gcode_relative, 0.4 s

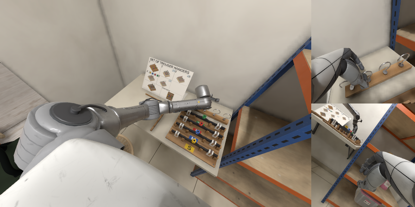R 98 -330 811, 49 5 -87, 87 7 50, 26, tips 15 30 134, 25 71 135, 6 72 136, -11 72 131. L 759 -19 945, -1 -28 -96, -100 0 1, 6, tips 17 -35 122, 19 -67 124, 7 -47 80, -11 -44 71. Base. Head 33 51. Camera 118 39 1593, 53 35 -78, 55 -84 0

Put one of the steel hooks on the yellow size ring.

T1 G91 G1 X0.0 Y0.0 Z0.0 A0.0 B0.0 C0.0 S25.7
T2 G91 G1 X-0.2 Y-0.2 Z-0.4 A-0.1 B-0.1 C-0.3 S0.0
T2 M100 (thumb) 1.6 -6.8 0.1
T2 M100 (index) 1.1 6.5 0.2
